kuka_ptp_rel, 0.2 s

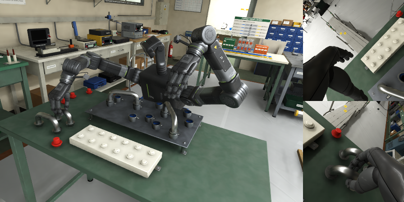R joints 131 28 -102 71 94 -63 26, 701 -126 920, 0 0 -100, 95 32 0, 20, tips 15 27 125, 24 62 126, 7 63 126, -10 40 66, -22 39 59. L joints 155 59 -81 88 95 -109 30, 473 356 1134, 0 0 -100, -100 0 0, 96, tips 15 12 123, 21 -106 124, 4 -106 125, -13 -107 122, -28 -104 102. Torso joints 102. Base. Camera 1082 730 1411, -70 -57 -43, -66 75 8

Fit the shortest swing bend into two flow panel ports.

R: PTP_REL {A1 0.06, A2 -0.05, A3 0.03, A4 0.06, A5 -0.03, A6 -0.06, A7 0.11}
R: GRIP(3.3)
R: SET_thumb({thumb_x 1.3, thumb_y 9.5, thumb_z -2.7})
R: SET_index({index_x -0.5, index_y -4.5, index_z -0.9})
R: SET_middle({middle_x -0.5, middle_y -4.3, middle_z -1.7})
R: SET_ring({ring_x 0.0, ring_y 0.0, ring_z -1.6})
R: SET_little({little_x 0.4, little_y 0.0, little_z -1.0})
L: PTP_REL {A1 0.03, A2 0.03, A3 0.02, A4 0.05, A5 0.02, A6 -0.03, A7 0.02}
